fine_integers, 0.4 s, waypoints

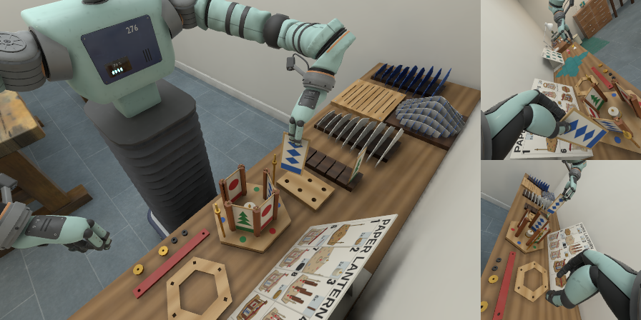R 460 -318 291, 0 0 -100, 64 77 0, 16, tips 13 20 104, 13 60 105, 5 36 62. L 568 128 309, -2 -4 -100, -31 95 -3, 0, tips 12 -34 104, 17 -45 106, 3 -46 105. Base. Camera 785 -234 689, -51 44 -74, 70 71 -7
45974,-31803,29064,-10741,-29488,-33,1577,1256,1953,10450,1288,5958,10510,543,3622,6186,56827,12751,30888,4877,-30774,518,0,1207,-3422,10446,1716,-4534,10565,304,-4591,10533,0,0,0

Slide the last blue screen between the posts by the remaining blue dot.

45967,-31796,29069,-10741,-29488,-45,1669,1253,1882,10451,1284,5964,10555,540,3639,6194,51009,2892,33015,-2136,-31145,783,43,1317,-4302,10129,1683,-3957,10317,329,-4336,10431,1,-1,-1
